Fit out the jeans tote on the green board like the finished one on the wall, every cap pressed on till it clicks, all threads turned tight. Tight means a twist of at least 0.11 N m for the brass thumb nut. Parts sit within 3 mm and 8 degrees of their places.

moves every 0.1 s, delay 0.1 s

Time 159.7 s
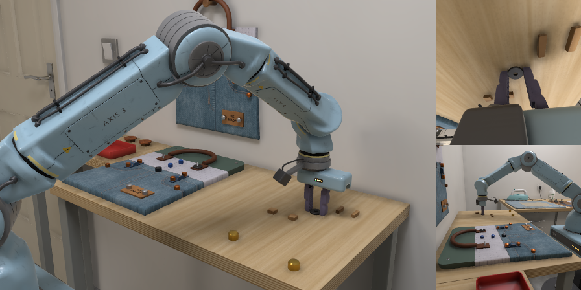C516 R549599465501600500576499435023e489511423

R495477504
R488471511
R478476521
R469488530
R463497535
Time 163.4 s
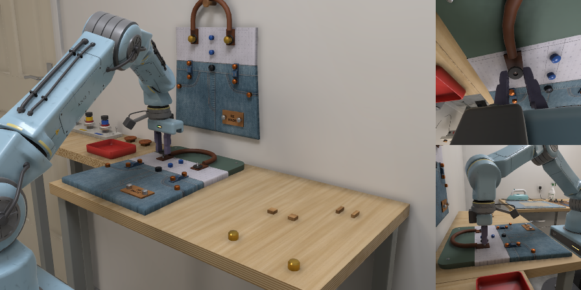C516 R459591550501600500576500435023e447511475

R500504500
R500505500
R500505500
R500504501
R500502500
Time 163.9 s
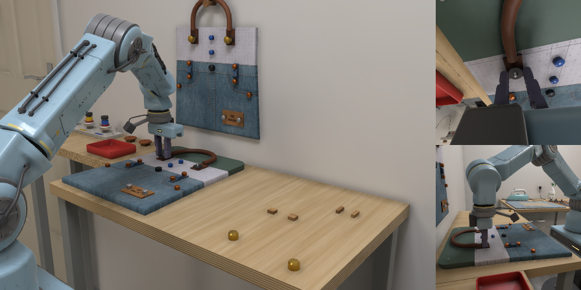C516 R459594550501600500576500435023e447512475

hold
hold
R500500500500500500511
hold
hold
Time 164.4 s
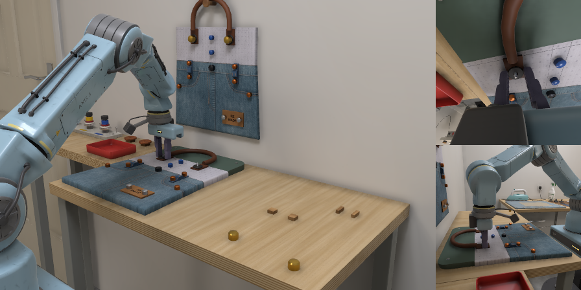C516 R459594550501600500576500435029e447512475

hold
hold
hold
R500499501
R499497501
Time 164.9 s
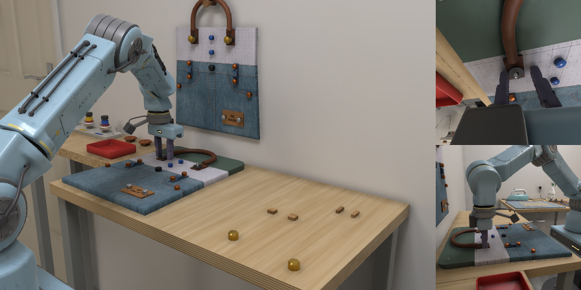C516 R459594550501600500576500435035e447512475

R499488500
R501480496500500500497
R508483480
R515490464e512475471
R519495454
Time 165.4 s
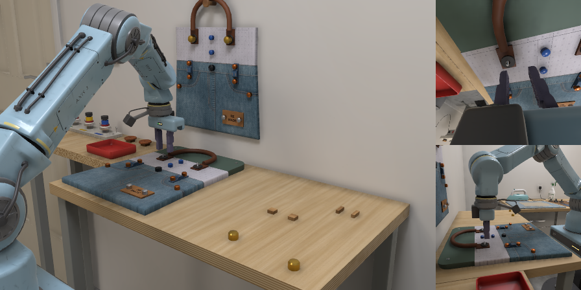C516 R461587544501600500576499435032e447507471

R520499451
R520500450
R521500450
R520500450
R520500450
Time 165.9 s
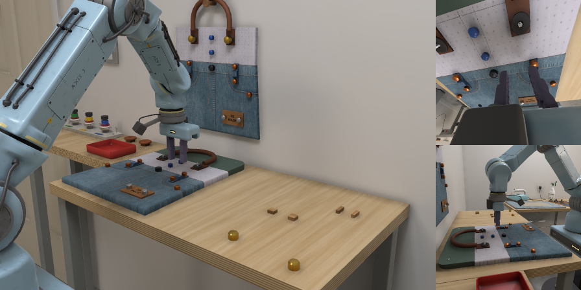C516 R472587517501600500576500435032e453493452

R521500449
R521500449
R520500451e504488468
R520500451e504489468
R520499451
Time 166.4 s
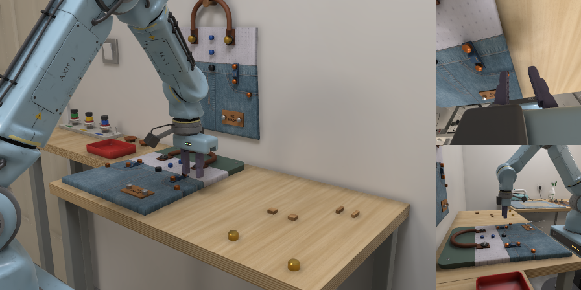C516 R484587489501600500576500435032e455485434

R520499450
R520500450
R521501449
R521500450
R521500450
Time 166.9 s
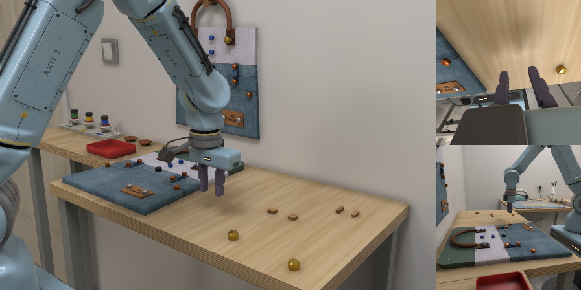C516 R495587461500600500576500435032e455480418

R520501451
R519504454
R513512467
R508521481
R504521493
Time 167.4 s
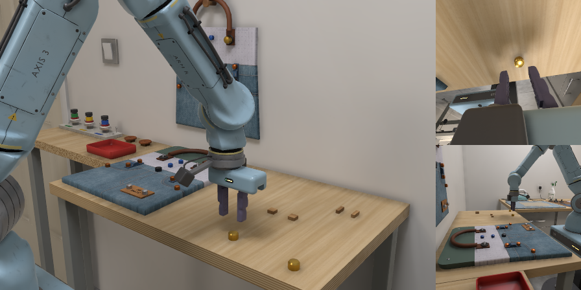C516 R504590439500600500576500435032e457479407

R501516498
R499512500
R500509500
R500504500
hold
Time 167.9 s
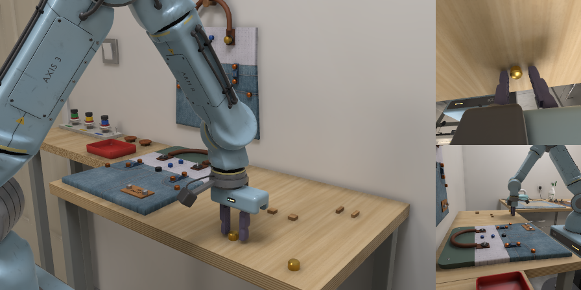C516 R504598437500600500576500435032e463483408

hold
hold
hold
R500500500500500500469
hold
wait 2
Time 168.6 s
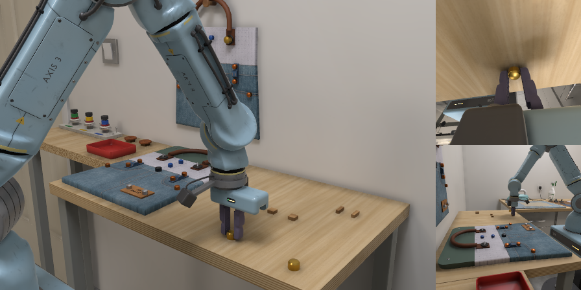C516 R504598437500600500576500435019e463483408

hold
hold
R500495500
R500487500
R499478505500495500500
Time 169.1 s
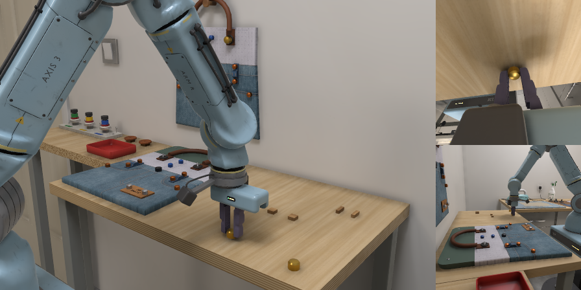C516 R504596437500600500576500435019e462482408

R498471514500486500500e485491494
R496475524500475500500
R494487534500465500500
R493497540500459500500
R492500541500458500500
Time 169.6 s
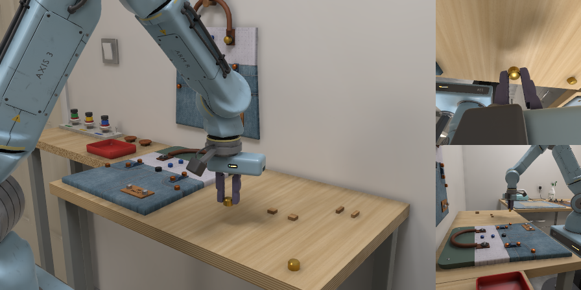C516 R502586450501600500597499474019e457480407

R492500540500458500500
R492501540500458500500
R493501541501458500500
R493500541501457500500
R493500541500457500500e519516515
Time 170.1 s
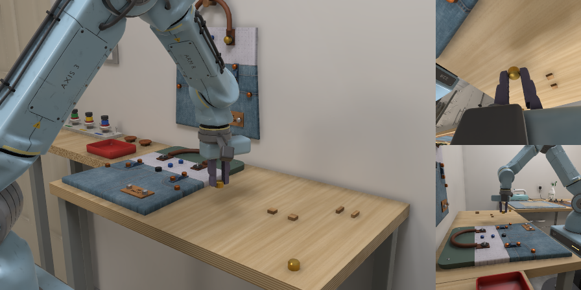C516 R498586473501600500585500552019e465485415

R492500541500457500500e519518517
R493500541500457500500
R493500540500458500500
R492500541500457500500
R492500541500457500500
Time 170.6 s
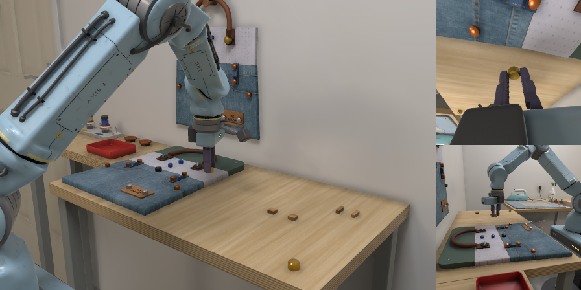C516 R494586495501600499520500598019e474495425

R492500542501457500500
R493500541501457500500
R493500538500459500500
R494500536500462500500
R495502529500469500500
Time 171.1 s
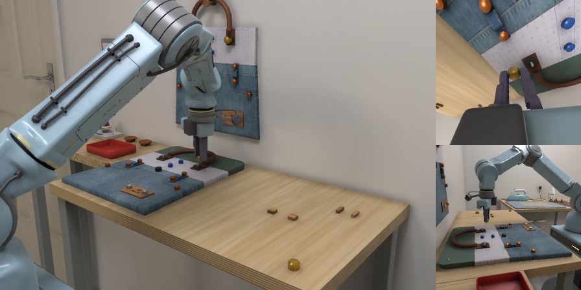C516 R490586517500600500444500583019e478506440

R496504520500479500500
R498504510500489500500e503510508
R500503504
hold
R500500500500500500500
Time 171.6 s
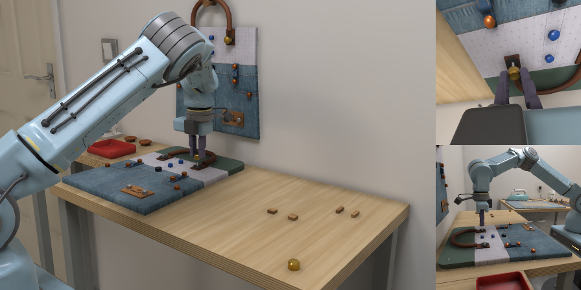C516 R489588525500600500423500564019e478512448

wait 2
R500503500
R500506500
R500507500
R500507500
R500507500
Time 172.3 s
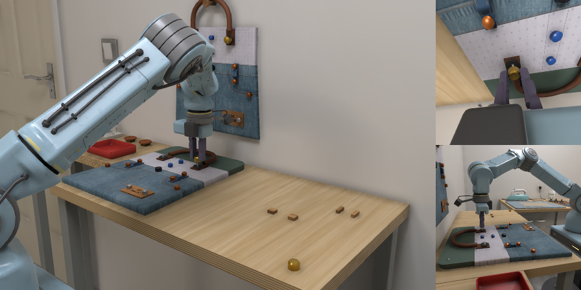C516 R489590525500600500423500564019e479513448

R500507500
hold
hold
R500502500500514500500
R499501499500529500500
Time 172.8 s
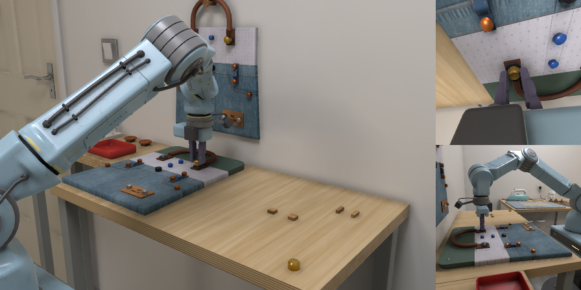C516 R488591525500600500423500564019e479514449

R497502498500541500500e483485506
R496502498500550500500e468476513
R496502499500553500500e465477516
R496501500499554500500
R496501501499553500500
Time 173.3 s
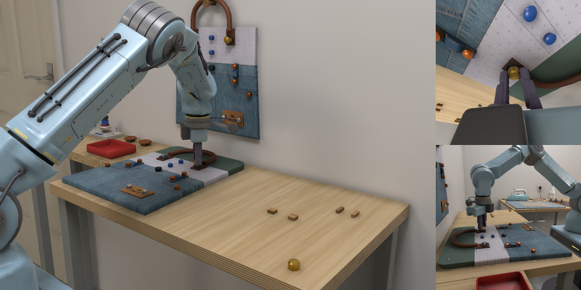C516 R487591524500600501491499600019e468505453

R497501501500553500500
R497501502500553500500
R497501503499554500500
R498501503499555500500
R499501504499554500500
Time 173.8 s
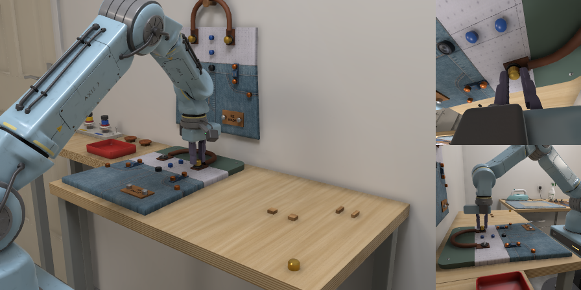C516 R485591525500600500580500560019e459502457

R500501504499554500500
R500501504500555500500
R501501504500555500500
R502501503500555500500
R503501503500554500500
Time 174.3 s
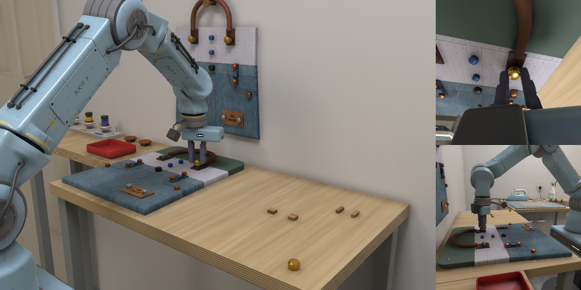C516 R484591527501600500592500461019e451501463

R503501502499554501500
R504501502500555501500
R504501501500556500500
R505501500500555500500
R505501499500555501500
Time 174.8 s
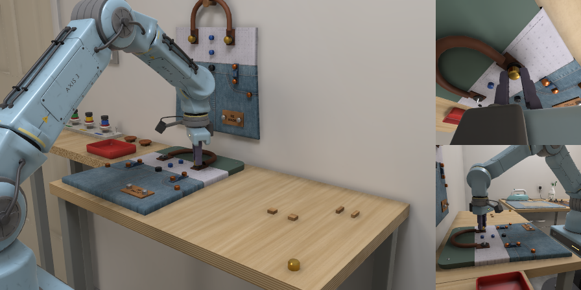C516 R486591529501600500514500401019e444503469

R504501498500554500500
R504501498500554500500
R503501497500554500500
R503501497500554500500
R502501496500554500500
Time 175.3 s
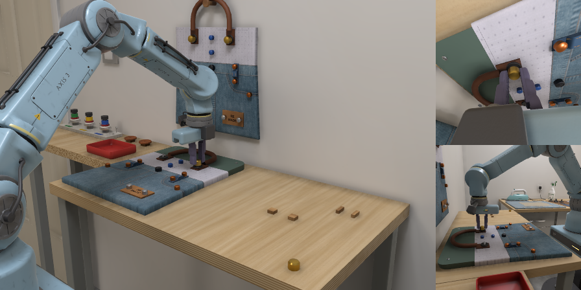C516 R488591528501600500416501446019e435506475

R502501496500555500500
R501501496500555500500
R500501496500553500500
R500501497500547500500
R500500498500538500500
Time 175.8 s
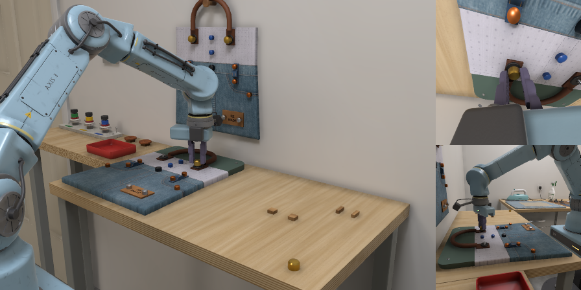C516 R489591526501600500407501536019e428508480

R500500499500522500500
R501500500500508500500
R501500500
hold
R501500500500499500510
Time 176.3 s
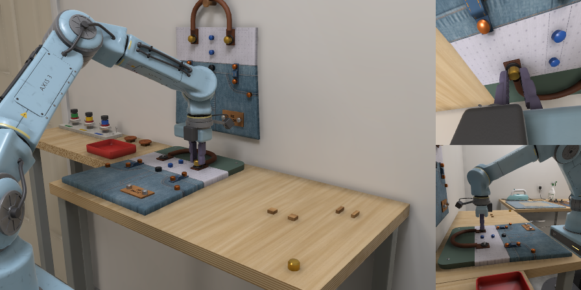C516 R488591525500600500427500568019e425510482

R501500500500499500507
hold
hold
R500501500500499500500
R501501500500489500500
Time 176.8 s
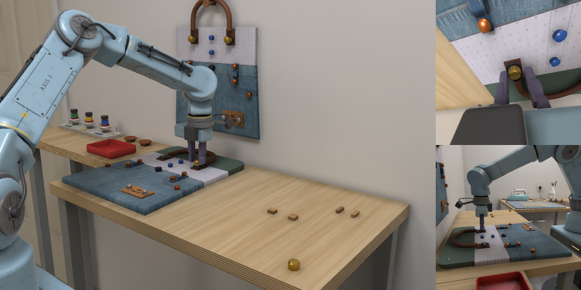C516 R488591525501600500426501567026e425510482

R503500500500475500500
R504499502500461500500
R502499505500451500500
R500500506500447500500
R500500506500446500500
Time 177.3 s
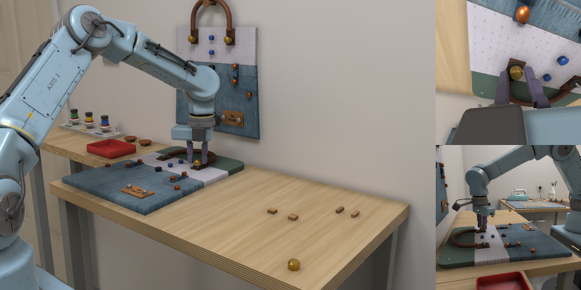C516 R489591526501600500400501509026e430508479

R499500505500445500500
R497500505500446500500
R496500505500445500500
R496500504500445500500
R495500502500445500500
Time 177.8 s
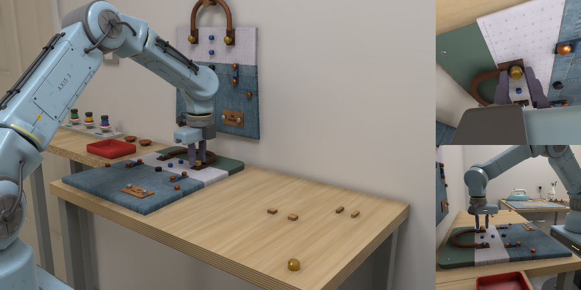C516 R488591529501600500442501419026e438505474

R494500501500446500500
R494500500500445500500
R494500499500446500500
R495500498500445500500
R495500497500446500500
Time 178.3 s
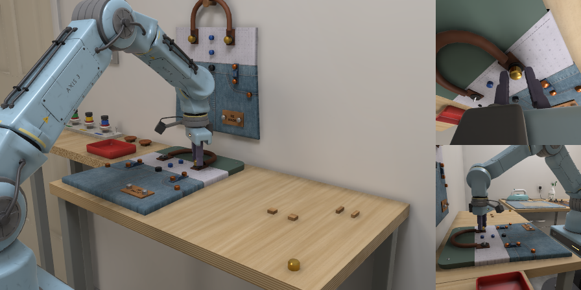C516 R485591529501600500541500409026e445503469

R496500496500446500500
R497500495500447500500
R498500495500446500500
R499500495500446499500
R500500494500446500500
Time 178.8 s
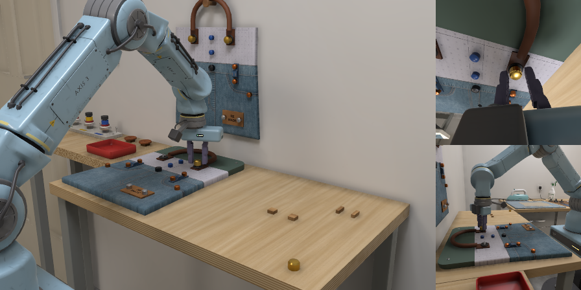C516 R484592527500600500599500489026e452501463

R501500494500445500500
R503500495500445500500
R503500496500446500500
R504500496500447500500
R505500497500448500500e518506489
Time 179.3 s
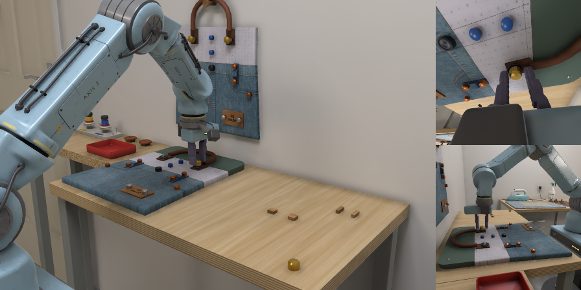C516 R485592524501600500560500580026e460501457

R506500498500448500500
R506500499500448500500
R505500500500448500500e518510492
R505501502500449501500e527518489
R505500503500453501500e530522489
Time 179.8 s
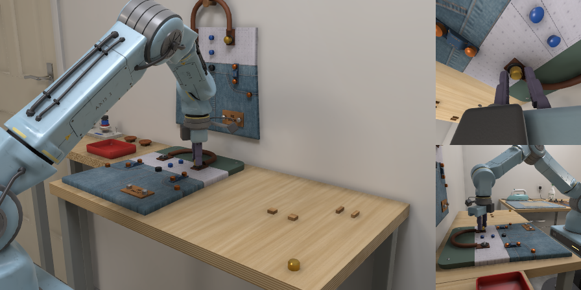C516 R488592523501600500466500594026e469505452

R502500504500460500500e520517493
R500500503500474500474
R499500502500488500500
hold
hold
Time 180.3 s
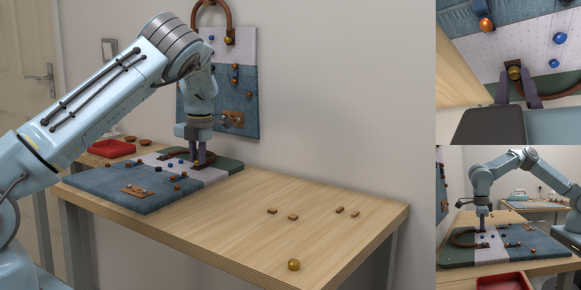C516 R488592525501600500424500565019e478512449

hold
hold
R500500500500508500500
R499500499500521500500
R498501498500534500500e489490504
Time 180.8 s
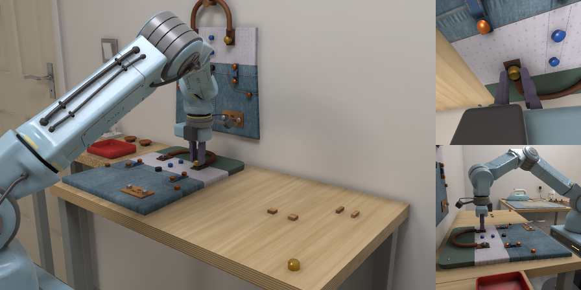C516 R488592525500600500430500572019e477512449

R496501498500546500500e475481510
R496501499500552500500e470480513
R496501499500552500500e477486510
R496501500500552500500
R496501501500552500500
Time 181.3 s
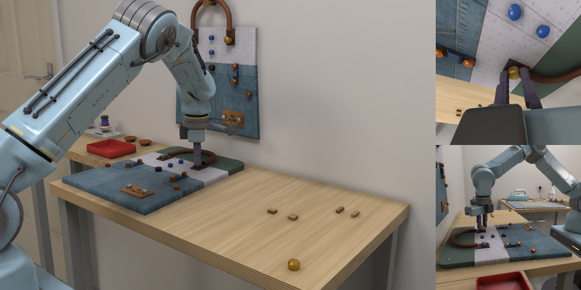C516 R486591524500600500512500599019e467504453

R496501502499553500500
R497501503499553500500
R497501503500554500500
R498501504500555500500
R499501504499555500500
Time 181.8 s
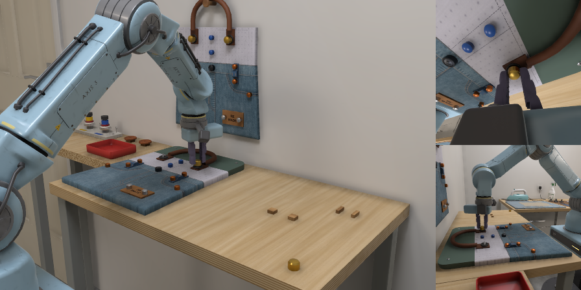C516 R484591525500600501591499542019e459501458

R500501504499555500500
R501501504500554500500
R502501504500554500500
R502501504500554500500
R503501503500554500500
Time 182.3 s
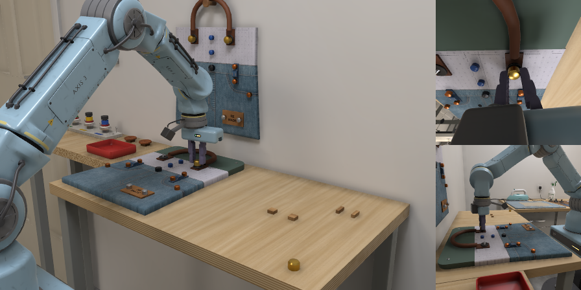C516 R485591528501600500582500443019e451501464

R504501502500555500500
R504501502500555501500
R505501501500554501500
R505501500500554500500
R505501499500555500500
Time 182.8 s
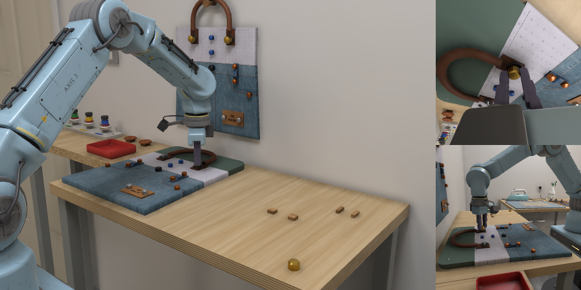C516 R487591529501600500492500400019e444503470

R504501498500554500500
R504501497500554500500
R503501497500555500500
R503501496500553500500
R502501496500555500500e489504508
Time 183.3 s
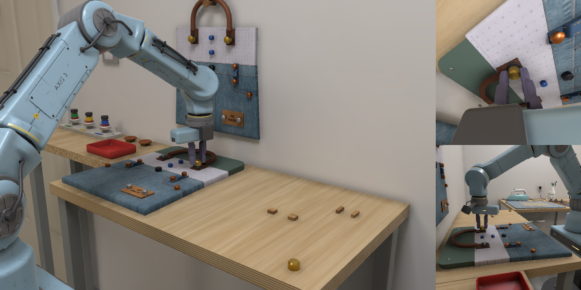C516 R488591527501600500410501457019e436505475

R501501495500554500500e488505508
R500501495500554500500
R499501496500550500500
R499501497500542500500
R499501498500531500500
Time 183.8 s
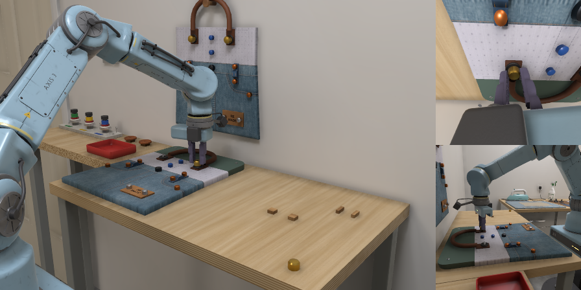C516 R488591525501600500414501551019e428508480

R500501499500514500500
R500501499500504500500
hold
hold
R501500500500499500510
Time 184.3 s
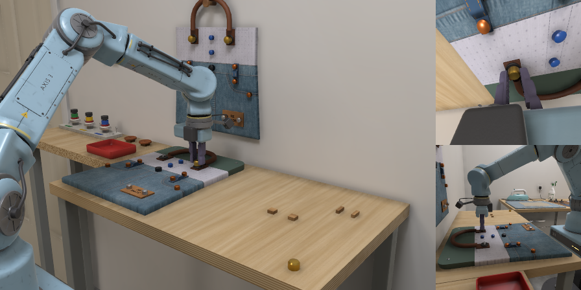C516 R488591525501600500426501568019e425510481

R501500500500499500507
hold
hold
R500500500500495500500
R502500500500482500500
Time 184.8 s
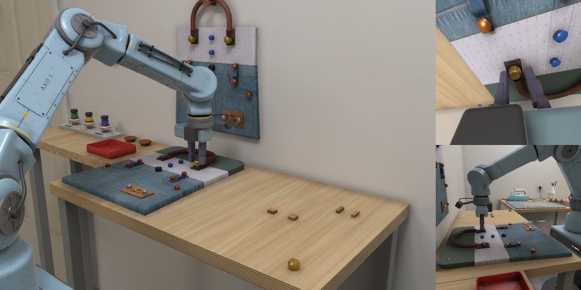C516 R488591525501600500425501567026e426510481

R503500501500468500500
R503500504500456500500
R502500505500449500500
R501500506500446500500
R499500506500446500500
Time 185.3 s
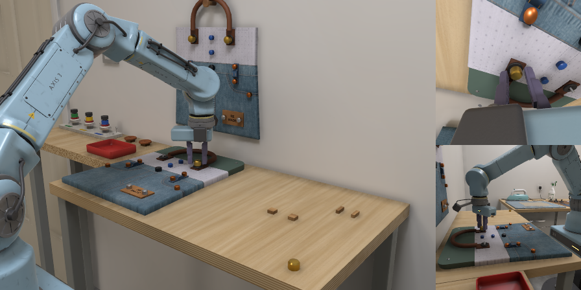C516 R490592526501600500400501498026e432507478

R498500505499446500500
R497500504499445500500
R496500504500446500500
R495500504500447500500
R495500502500446500500
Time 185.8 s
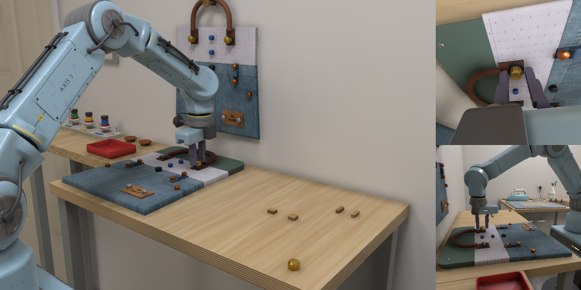C516 R488592529501600500451500413026e440505473

R494500501500446500500
R494500499500445500500
R494500499500446500500
R495500498500446500500
R496500496500446500500
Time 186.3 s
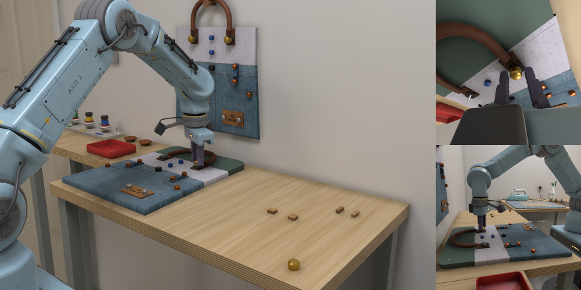C516 R485592529501600500550500414026e446503468

R496500495500446500500
R497500495500445500500
R499500495500447500500
R500500494500446500500
R500500494500445500500
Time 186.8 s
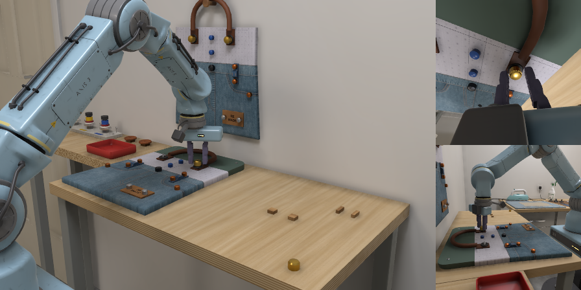C516 R484592526500600500600500499026e453501462

R502500495500445500500
R503500495500446500500
R504500495500447500500
R504500497500448500500
R505501498500448500500
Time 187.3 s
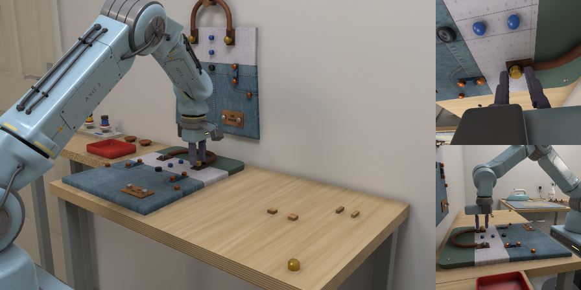C516 R485592524501600500553500585026e461502456

R506500499500447500500
R506500500500448500500
R505501501500448501500e525515489
R504500502500450501500e534523486
R504499503500457500500e527521489
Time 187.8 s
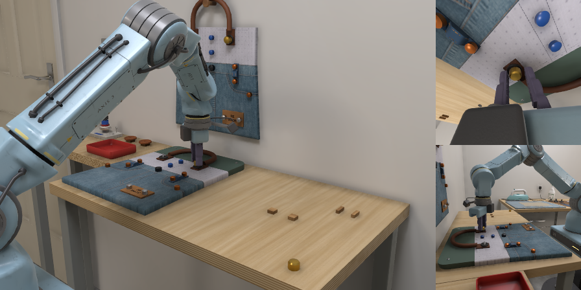C516 R488592524500600500457500590026e471507451

R501500504500465500474
R500500503500481500500
R500500501
hold
hold
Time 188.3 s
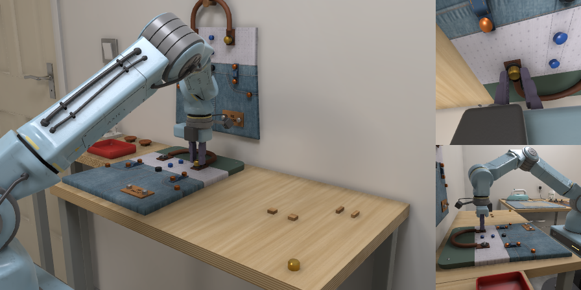C516 R488592525500600500424500565019e478513449

hold
R500500500500502500500
R499500499500514500500
R498500498500528500500
R497501498500541500500e482485507
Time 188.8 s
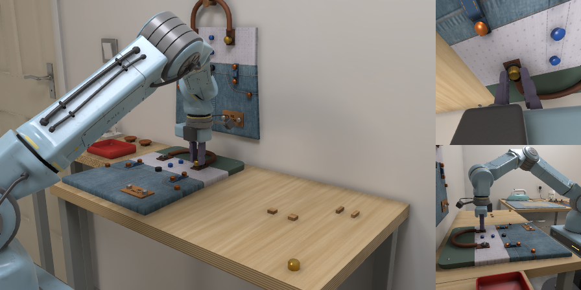C516 R488592525500600500440500580019e477512449

R496501498500550500500e469478513
R496500499500552500500e472482512
R496500500500552500500
R496500501500552500500
R496500501499553500500
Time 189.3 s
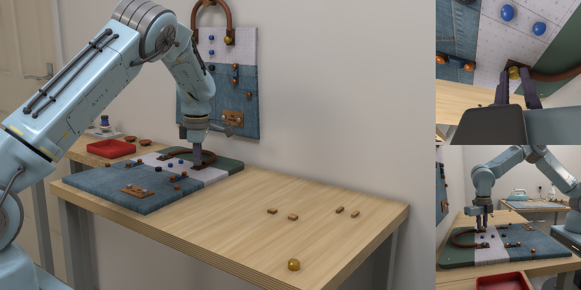C516 R486592524500600501523499597019e466504454

R496500502499553500500
R497500503499554500500
R498500504499554500500
R498500504500554500500
R499500504500555500500
